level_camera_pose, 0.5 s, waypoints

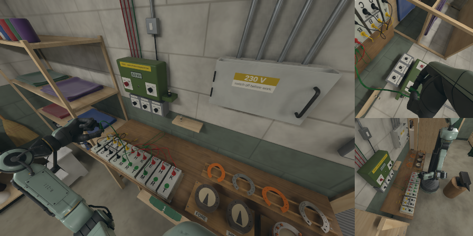R -354 386 417, 88 17 45, -45 0 89, 0, tips 23 42 128, 25 67 131, 8 54 76, -14 51 67. Base. Head -62 38. Camera 839, 0 62 79, 100 0 0
R412597354588517545455500589000t500500500i500500500m500500500r500500500 B500500500 E500500

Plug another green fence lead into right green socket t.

R445629367590517541459500591001t503524486i506474479m500499501
